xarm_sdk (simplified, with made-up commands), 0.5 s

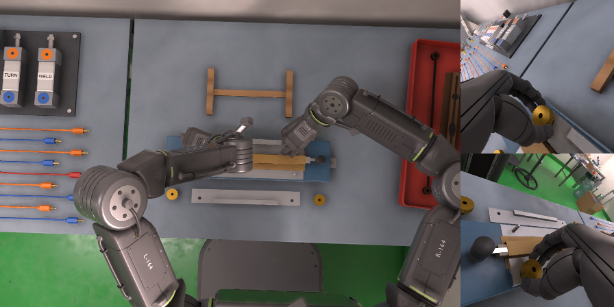R 456 -43 68, 0 0 -100, -70 71 0, 23, tips 12 22 104, 19 57 105, 5 57 105, -8 34 55, -18 33 50. L 455 187 68, 0 -1 -100, -35 -94 1, 24, tips 13 -21 104, 20 -58 105, 5 -59 105, -8 -33 55, -17 -33 50. Base. Camera 300 108 1240, 11 1 -99, 3 -100 0
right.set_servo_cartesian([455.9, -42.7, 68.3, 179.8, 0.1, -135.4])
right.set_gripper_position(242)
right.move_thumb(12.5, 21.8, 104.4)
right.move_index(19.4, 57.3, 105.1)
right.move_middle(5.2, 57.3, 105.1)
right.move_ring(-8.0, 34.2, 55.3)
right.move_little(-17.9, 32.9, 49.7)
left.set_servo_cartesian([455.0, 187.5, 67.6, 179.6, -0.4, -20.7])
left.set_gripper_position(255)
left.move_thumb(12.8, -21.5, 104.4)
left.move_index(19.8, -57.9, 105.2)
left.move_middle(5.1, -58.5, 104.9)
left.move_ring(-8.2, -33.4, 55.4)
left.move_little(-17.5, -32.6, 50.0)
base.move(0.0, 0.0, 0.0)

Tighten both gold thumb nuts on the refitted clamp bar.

right.set_servo_cartesian([455.9, -42.7, 68.0, 180.1, 0.3, -192.6])
right.set_gripper_position(45)
right.move_thumb(17.1, 59.5, 85.8)
right.move_index(17.6, 37.0, 97.7)
right.move_middle(4.3, 37.3, 96.4)
right.move_ring(-8.0, 34.2, 50.8)
right.move_little(-17.2, 33.6, 45.8)
left.set_servo_cartesian([454.8, 187.3, 67.7, 179.8, 0.0, -77.4])
left.set_gripper_position(49)
left.move_thumb(16.8, -55.5, 88.5)
left.move_index(17.4, -40.8, 99.2)
left.move_middle(4.2, -42.5, 98.2)
left.move_ring(-8.1, -33.7, 51.4)
left.move_little(-16.6, -32.7, 46.6)
base.move(0.0, -0.1, 0.0)
